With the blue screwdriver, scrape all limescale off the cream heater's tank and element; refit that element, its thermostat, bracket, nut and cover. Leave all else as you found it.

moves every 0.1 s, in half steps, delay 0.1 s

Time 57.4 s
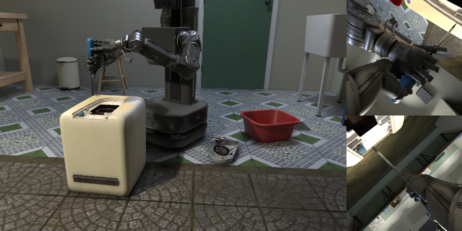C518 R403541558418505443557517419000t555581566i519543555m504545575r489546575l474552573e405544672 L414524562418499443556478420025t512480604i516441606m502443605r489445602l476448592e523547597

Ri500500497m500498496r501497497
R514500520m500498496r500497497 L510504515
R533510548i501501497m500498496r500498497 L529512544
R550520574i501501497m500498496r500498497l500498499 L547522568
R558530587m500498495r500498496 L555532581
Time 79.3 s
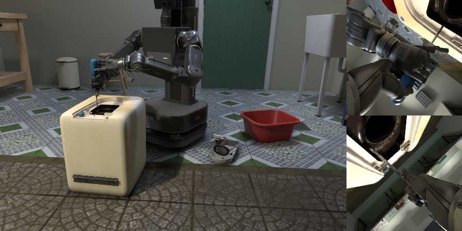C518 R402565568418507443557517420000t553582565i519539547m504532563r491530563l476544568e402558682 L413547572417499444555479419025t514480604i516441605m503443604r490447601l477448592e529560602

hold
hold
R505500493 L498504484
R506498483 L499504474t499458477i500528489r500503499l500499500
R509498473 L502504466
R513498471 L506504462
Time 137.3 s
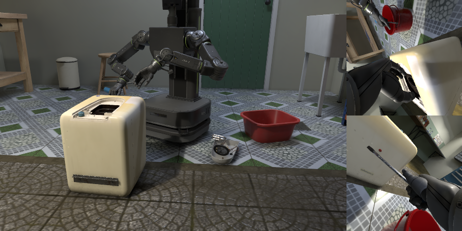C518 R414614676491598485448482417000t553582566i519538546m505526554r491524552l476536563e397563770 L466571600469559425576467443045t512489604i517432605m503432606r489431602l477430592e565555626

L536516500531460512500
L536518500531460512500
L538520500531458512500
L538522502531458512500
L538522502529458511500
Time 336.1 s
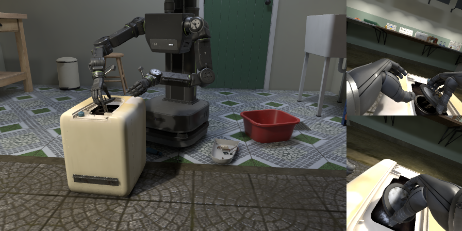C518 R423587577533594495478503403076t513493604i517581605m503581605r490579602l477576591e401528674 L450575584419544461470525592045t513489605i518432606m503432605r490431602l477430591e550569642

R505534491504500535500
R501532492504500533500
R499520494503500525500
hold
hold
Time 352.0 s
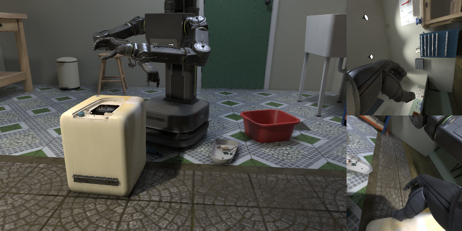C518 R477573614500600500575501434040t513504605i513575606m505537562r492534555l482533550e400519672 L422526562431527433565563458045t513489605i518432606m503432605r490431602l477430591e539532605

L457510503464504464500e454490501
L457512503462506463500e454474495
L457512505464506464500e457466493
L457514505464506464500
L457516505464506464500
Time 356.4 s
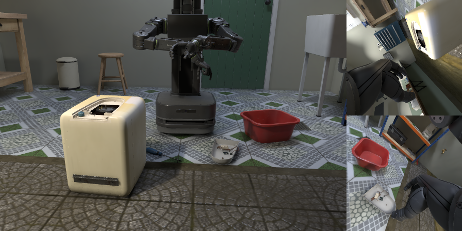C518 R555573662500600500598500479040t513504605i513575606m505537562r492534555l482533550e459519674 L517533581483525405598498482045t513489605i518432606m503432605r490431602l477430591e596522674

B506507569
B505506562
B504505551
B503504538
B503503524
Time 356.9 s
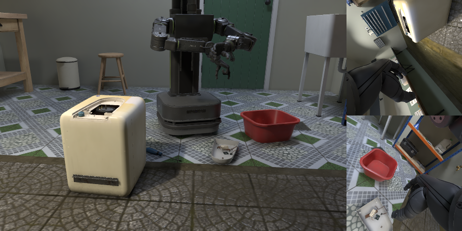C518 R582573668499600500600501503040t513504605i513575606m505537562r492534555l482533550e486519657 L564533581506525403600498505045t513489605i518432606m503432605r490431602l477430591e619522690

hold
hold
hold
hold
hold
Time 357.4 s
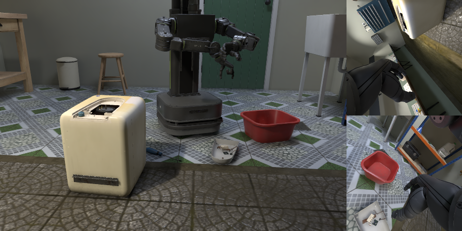C518 R587573670500600500600500507040t513504605i513575606m505537562r492534555l482533550e491519654 L573533582510525404599498510045t513489605i518432606m503432605r490431602l477430591e623522693

hold
R500506502e500506500 L498504502e498506500
R500516502e500518500 L498514502e498516500
R500528502e500530500 L500528502e498530500
R500542500e500544500 L500542502e498544500
R500554500e500554500 L500554504e498554500
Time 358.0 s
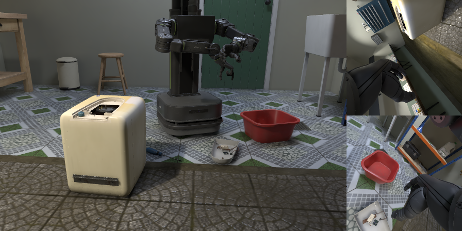C518 R587576670500600500600500507040t513504605i513575606m505537562r492534555l482533550e491521655 L572536582510525404599498510045t513489605i518432606m503432605r490431602l477430591e623524693

R500564500e500562502 L500564504e498562500
R500566502e500564502 L500566502e498562500
R500564502e500564502 L500562502e498562500
R498560502e500562500 L498560502e498560500
R498562502e500562500 L498560502e498562500
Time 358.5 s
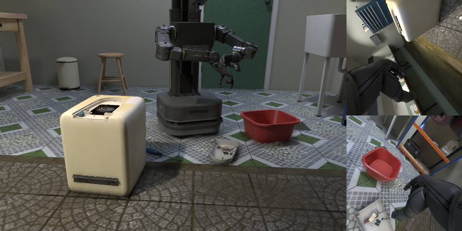C518 R587588670500600500600500507040t513504605i513575606m505537562r492534555l482533550e491533655 L573548582510525404599498510045t513489605i518432606m503432605r490431602l477430591e623535693

R498562502e500562500 L498562502e498562500
R500558502e500562500 L500558502e498562500
R500558500e500560500 L500556502e498560500
R500554500e500558500 L500554504e500558500
R500556500e500558500 L500556502e498558500
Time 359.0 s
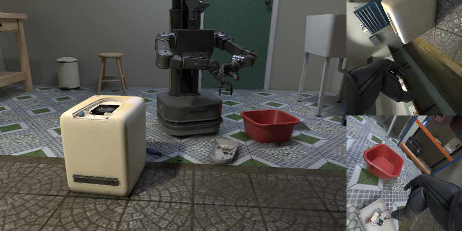C518 R587600670500600500600500507040t513504605i513575606m505537562r492534555l482533550e491544655 L573560582510525404599498510045t513489605i518432606m503432605r490431602l477430591e623547693

R500558502e500558500 L500556502e498558500
R500554502e500558500 L500554502e498556500
R500554502e500556500 L498552502e498556500
R500554500e500556500 L498554502e498556500
R500554500e500556500 L498552502e498556500
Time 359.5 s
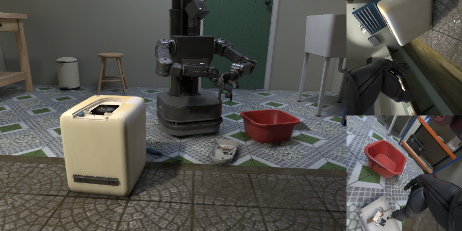C518 R587611670500600500600500507040t513504605i513575606m505537562r492534555l482533550e491555655 L573571582510525404599498510045t513489605i518432606m503432605r490431602l477430591e623557693

R500556500e500556500 L500554502e500556500
R500556502e500558500 L500554502e500558500
R500554502e500558500 L500554502e500558500
R500548502e500554498 L500548502e500556498
R500536500e500546498 L500536502e500546498
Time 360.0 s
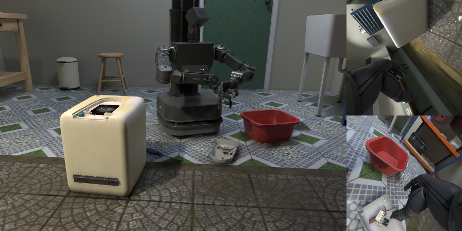C518 R587621670500600500600500507040t513504605i513575606m505537562r492534555l482533550e491566655 L573582582510525404599498510045t513489605i518432606m503432605r490431602l477430591e623568693

R500524500 L500524502
hold
hold
hold
L498500502
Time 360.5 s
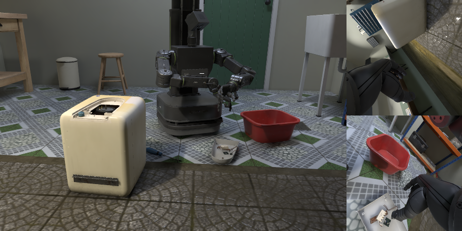C518 R587625670499600500600501507040t513504605i513575606m505537562r492534555l482533550e491572655 L573585582510525404599498510045t513489605i518432606m503432605r490431602l477430591e623574693

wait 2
R500506500 L500504502
R501538490 L498530502
R504576480 L498562500
R505606474 L496590500
R505622470 L496600500
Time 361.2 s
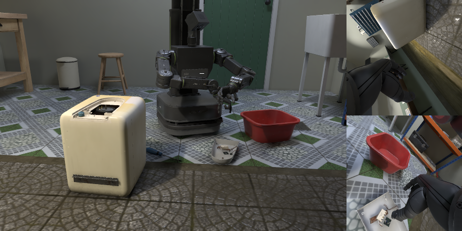C518 R587630669499600500600501507040t513504605i513575606m505537562r492534555l482533550e492574655 L572589582510525404600498510045t513489605i518432606m503432605r490431602l477430591e622576693

R506626468 L494606499500502500500
R506628468498502498500e527556525 L494600499
R508630469 L496576500
R505622470 L498544502
R505590478
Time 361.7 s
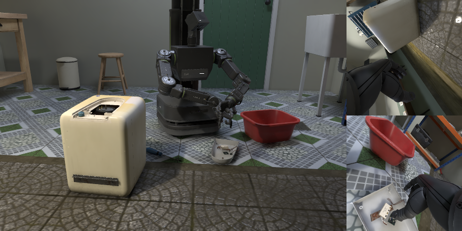C518 R588654663500600501600500507040t513504605i513575606m505537562r492534555l482533550e496585660 L572608582509525404600498509045t513489605i518432606m503432605r490431602l477430591e615587695

R502552486
hold
hold
hold
hold
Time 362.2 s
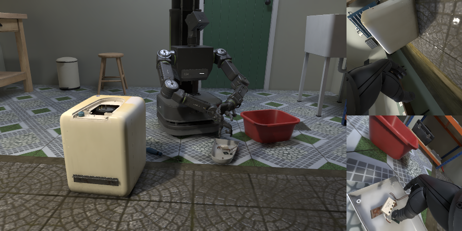C518 R589665660500600500600500507040t513504605i513575606m505537562r492534555l482533550e499590663 L572611582509525404600498509045t513489605i518432606m503432605r490431602l477430591e613588695

hold
hold
hold
L500496500
hold
hold
L500498502
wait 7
R498538502500498500500
R496572504502496500500
R495590506
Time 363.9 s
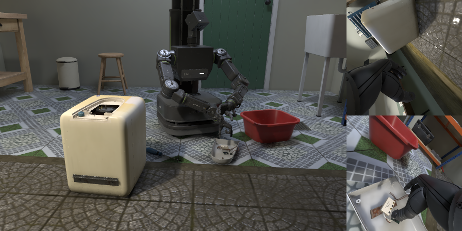C518 R589666660500600500600500507040t513504605i513575606m505537562r492534555l482533550e499591663 L572610581509525404600498509045t513489605i518432606m503432605r490431602l477430591e613588695

R495584506
R496568504
R498554502
R498536502
hold
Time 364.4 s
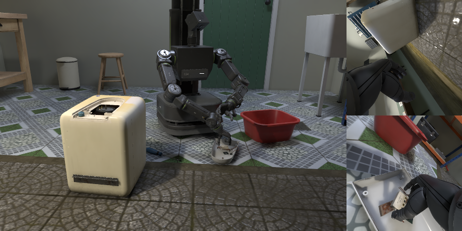C518 R588681661500600501600500508040t513504605i513575606m505537562r492534555l482533550e504599670 L572610581509525404600498509045t513489605i518432606m503432605r490431602l477430591e613588695

hold
hold
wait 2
Rt500504500i500496500
Rt500510500i500490500
Rt500511500i500489500
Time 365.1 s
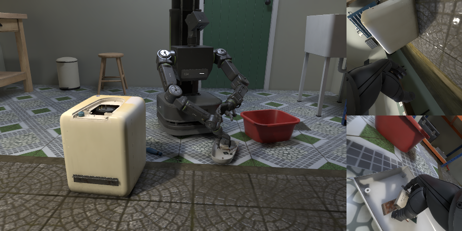C518 R588684661500600501600500508039t513504605i513574606m505537562r492534555l482533550e505601672 L572611581509525404600498509045t513489605i518432606m503432605r490431602l477430591e613588695

R500498500t500510500i500490500
Rt500504500i500499500
Rt500505499i501492499m500500499r500500499l500500499
Rt501513498i502484497m500500497r500500498l500500498
Rt501518496i502478495r500500497
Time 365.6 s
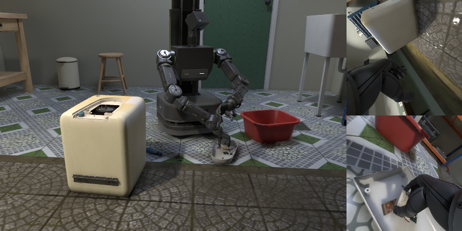C518 R588684661500600501600500508027t513512605i513566606m505537562r492534555l482533550e505601672 L572611581509525404600498509045t513489605i518432606m503432605r490431602l477430591e613588695

Rt502519496i502480495m500500497l501500498
Rt502522495i502478494m500500497r500500498l501501498
Rr500500498
Rm500500497r500500498l500500498
Rr500500498l500500498
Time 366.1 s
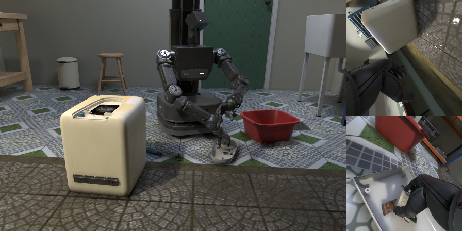C518 R588684661500600501600500508025t513513604i513564605m505537557r492534552l483534547e505601672 L572611581509525404600498509045t513489605i518432606m503432605r490431602l477430591e613588695

hold
Rm500500498r500500498l500500498
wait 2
R502498500m500501498r499501499l500501499
hold
R502496500
hold
Rt501522495r500501499
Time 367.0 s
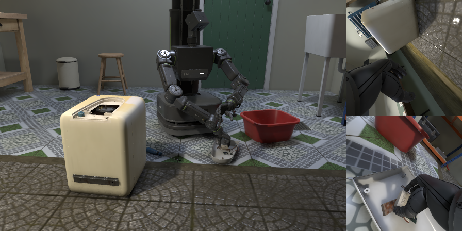C518 R588684661500600501600500508026t513513604i513564605m505538553r491534548l482535543e505601672 L572611581509525404600498509045t513489605i518432606m503432605r490431602l477430591e613588695

hold
hold
R498484500
R498466500
R500440500e480464465
R500420500e475452459
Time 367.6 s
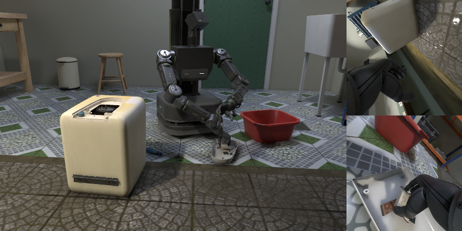C518 R588682660500600501600500508025t513513604i513564605m505538553r491535547l482535543e504600671 L572611581509525404600498509045t513489605i518432606m503432605r490431602l477430591e613588695

R500404500
R498402502
R500424502 L500498502
hold
hold
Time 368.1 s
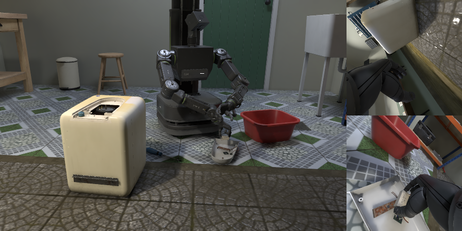C518 R588666660500600500600500508025t513513604i513564605m505538553r491535547l482535543e499590663 L572610581509525404600498509045t513489605i518432606m503432605r490431602l477430591e613588695

hold
hold
hold
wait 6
R498492500 L500492502
R498482500e502482498 L500482502e498484500
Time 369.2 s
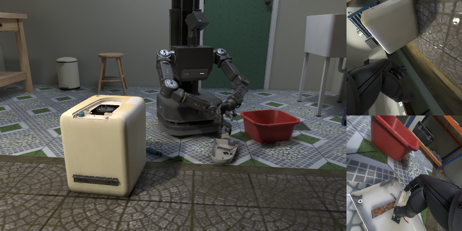C518 R589664661500600501600500508025t513513604i513564605m505538553r491535547l482535543e498589662 L572611581509525404600498509045t513489605i518432606m503432605r490431602l477430591e614588695

R500468500e502468500 L500468502e498470500
R500454502e504454500 L500454502e496456500
R500442502e502444500 L500442502e500446500
R500430502e498438498 L500428502e504436498
R500428500e498436498 L500426502e506432499
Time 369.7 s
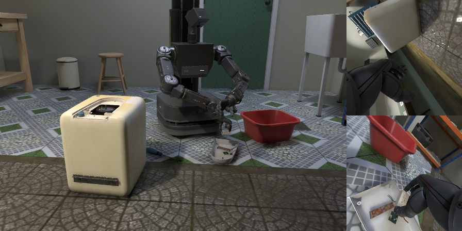C518 R588657661500600501600500508025t513513604i513564605m505538553r491535547l482535543e498583662 L572603581509525404600498509045t513489605i518432606m503432605r490431602l477430591e614582695

R500430500e500438498 L500430502e502434498
R500436500e500440500 L500436502e500438500
R500438500e500440500 L500436502e498440500
R500438502e502440500 L500436502e498442500
R500438502e500440500 L500436502e498440500
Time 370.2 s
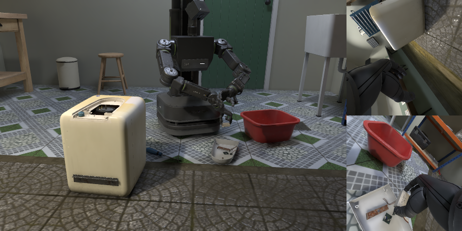C518 R588644660500600501600500508025t513513604i513564605m505538553r491535547l482535543e498571662 L572590581509525404600498509045t513489605i518432606m503432605r490431602l477430591e615570695

R500438502e500440500 L498438502e498440500
R498442500e502442500 L498440502e496444500
R498442500e502444500 L500442502e496444500
R500440500e502442500 L500440502e498444500
R500442502e502444502 L500440502e498444500
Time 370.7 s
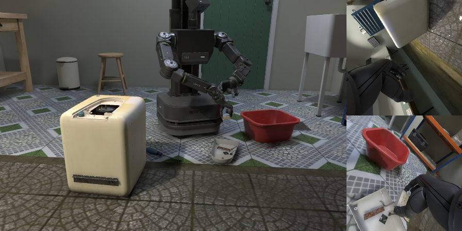C518 R588632660500600501600500508025t513513604i513564605m505538553r491535547l482535543e498559662 L572579581509525404600498509045t513489605i518432606m503432605r490431602l477430591e615558695

R500442502e502444502 L500440502e498444500
R500442502e502444502 L500442502e498444500
R500440500e502444500 L498440504e498444500
R500444500e502446502 L498444504e496448502
R500454500e506450505 L500452504e490454503
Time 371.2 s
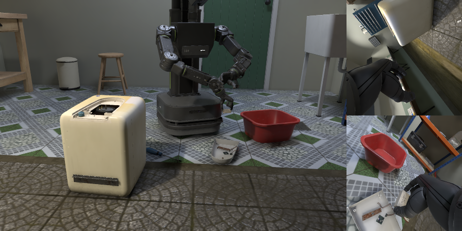C518 R588621660500600501600500508025t513513604i513564605m505538553r491535547l482535543e498548662 L572568581509525404600498509045t513489605i518432606m503432605r490431602l477430591e615547695

R500468502e506462505 L500466502e490466503
hold
hold
hold
hold
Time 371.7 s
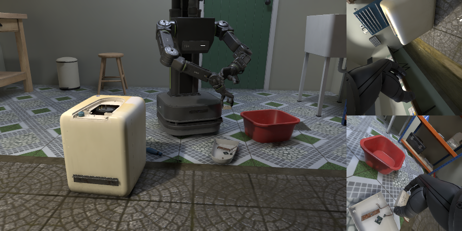C518 R589617661500600501600500508025t513513604i513564605m505538553r491535547l482535543e499542662 L572563581509525404600498509045t513489605i518432606m503432605r490431602l477430591e614541695

R469476474498510500500
R439456449498520500500
R414438426498528500500
R405430417498532500500
R403428412498534500500
R403428412500536500500
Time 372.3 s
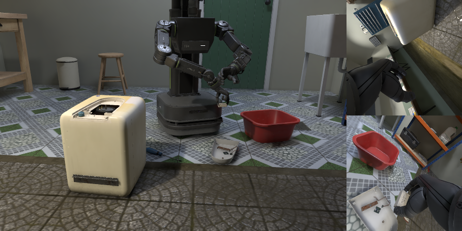C518 R578609651500600500600500496025t513513604i513564605m505538553r491535547l482535543e487537659 L572563581509525404600498509045t513489605i518432606m503432605r490431602l477430591e614541695

R406428411500538500500
R408426409498538500500e420452499
R410426405498540500500e427454502
R415426402498542500500e439452501
R423428400498546500500
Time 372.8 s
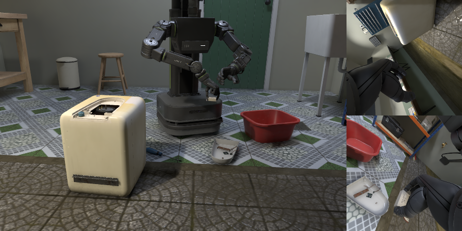C518 R560596633501600499596499472025t513513604i513564605m505538553r491535547l482535543e469529658 L572563581509525404600498509045t513489605i518432606m503432605r490431602l477430591e614541695

R429428399498548500500
R443430401498550500500
R455434402498550500500
R471440406496550500500
R482446409496550500500
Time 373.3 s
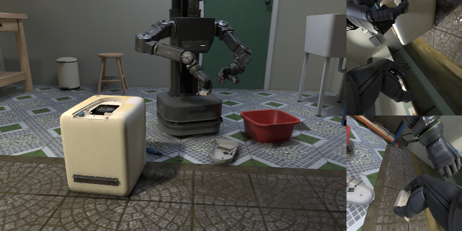C518 R547582614501600498582498443025t513513604i513564605m505538553r491535547l482535543e461522659 L572563581509525404600498509045t513489605i518432606m503432605r490431602l477430591e614541695

R496452413496550500500
R506456414496550500500
R516460417498550500500e567484478
R521462424498550500500
R518472446498536502500
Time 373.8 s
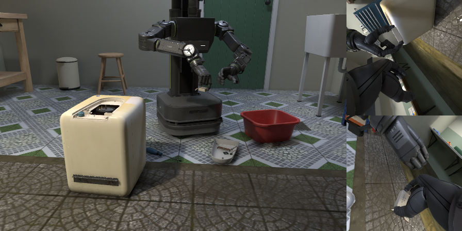C518 R546573597500600497559497419025t513513604i513564605m505538553r491535547l482535543e468519656 L572563581509525404600498509045t513489605i518432606m503432605r490431602l477430591e614541695

R511482471496522502500
hold
R502496498
R502498500
hold
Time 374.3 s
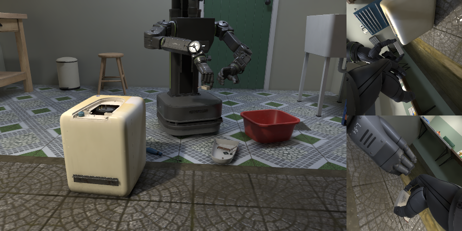C518 R548570590499600495545496411025t513513604i513564605m505538553r491535547l482535543e475517654 L572563581509525404600498509045t513489605i518432606m503432605r490431602l477430591e614541695

B500500499
B501497491
B502491476
B503484459
B504479445
